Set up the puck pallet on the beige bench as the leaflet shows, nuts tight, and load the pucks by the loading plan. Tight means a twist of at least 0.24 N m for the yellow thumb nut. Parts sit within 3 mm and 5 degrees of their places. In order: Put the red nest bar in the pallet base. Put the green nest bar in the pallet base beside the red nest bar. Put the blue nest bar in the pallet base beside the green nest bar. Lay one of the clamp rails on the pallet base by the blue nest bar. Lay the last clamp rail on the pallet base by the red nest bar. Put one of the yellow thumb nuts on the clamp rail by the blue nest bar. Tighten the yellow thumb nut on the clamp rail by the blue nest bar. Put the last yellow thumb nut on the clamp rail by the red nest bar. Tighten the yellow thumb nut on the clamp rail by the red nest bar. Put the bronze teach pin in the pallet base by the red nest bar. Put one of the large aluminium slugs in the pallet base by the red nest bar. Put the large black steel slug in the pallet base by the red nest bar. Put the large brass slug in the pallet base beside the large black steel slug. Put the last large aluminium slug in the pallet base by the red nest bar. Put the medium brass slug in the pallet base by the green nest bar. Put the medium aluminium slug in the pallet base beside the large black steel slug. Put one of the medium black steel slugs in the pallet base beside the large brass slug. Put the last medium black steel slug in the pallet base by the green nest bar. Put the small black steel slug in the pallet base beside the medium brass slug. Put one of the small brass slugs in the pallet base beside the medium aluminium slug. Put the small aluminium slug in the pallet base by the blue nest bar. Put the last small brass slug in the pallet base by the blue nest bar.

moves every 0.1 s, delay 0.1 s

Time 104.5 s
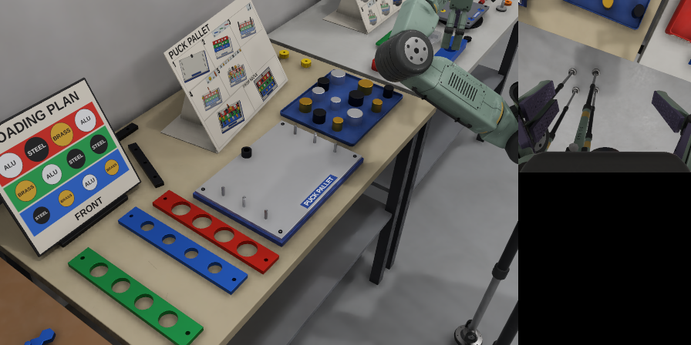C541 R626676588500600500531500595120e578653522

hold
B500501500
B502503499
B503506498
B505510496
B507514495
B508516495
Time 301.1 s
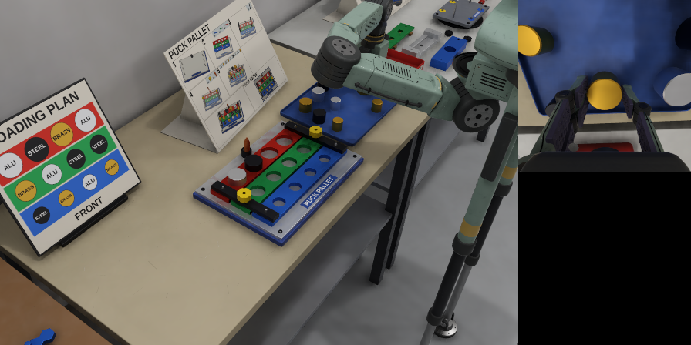C541 R584736628500600500423500564045e546671546

R500498500
R499490499
R497479497
R490470489
R482467480
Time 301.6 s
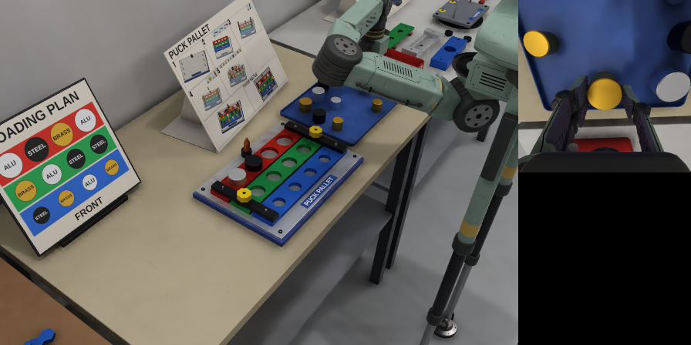C541 R582729625500600500423500564045e547668542

R473474470
R468483463
R464491459
R464496460
R463499459
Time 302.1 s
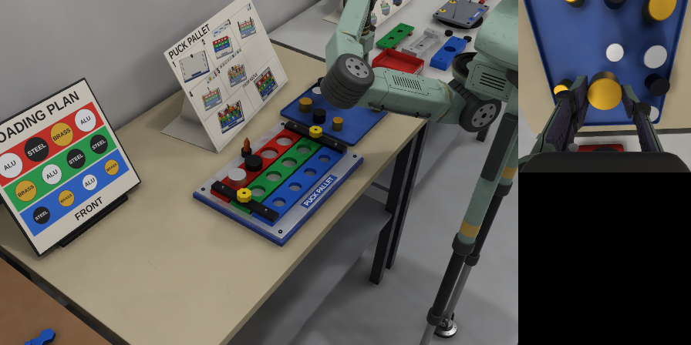C541 R565721606500600500423500564045e551671517

R465499460
R464499459
R464499459e519505463
R463499459e523496465
R464498459e522497470
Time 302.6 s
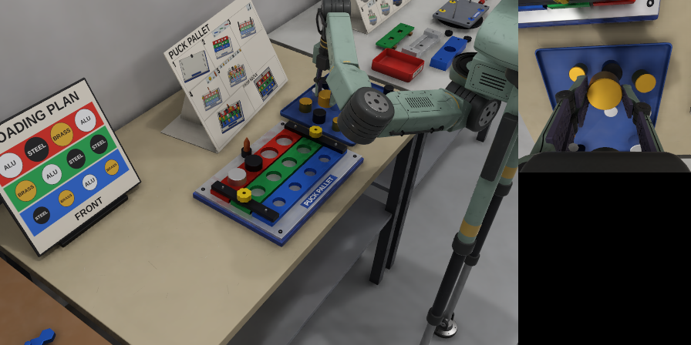C541 R544721581501600500423500564045e561676496

R464498460e518504474
R464499460e516505478
R464499459e519493481
R464499460e517492485
R463498459e513499487
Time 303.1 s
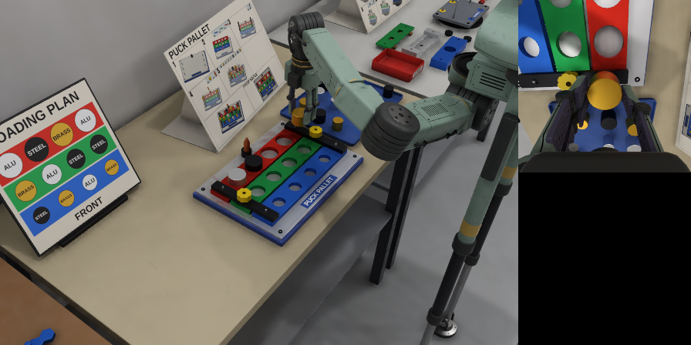C541 R526721561500600500423500564045e571675484

R465499461e508506490
R467502463e505506493
R471506467e503506495
R481510478e502507496
R490512490e501507497
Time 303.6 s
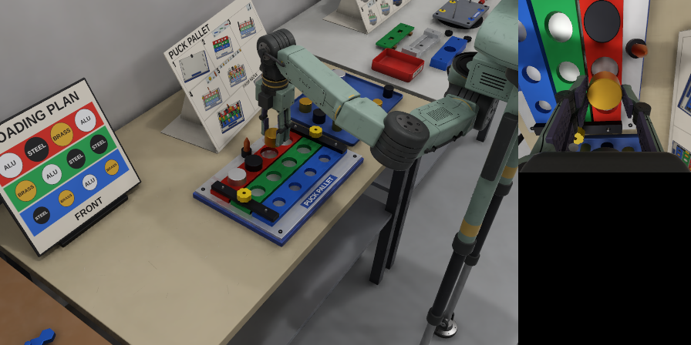C541 R510724543501600500423501564045e573679481

R496508498e500504499
R499502500e500501500
hold
hold
hold
hold
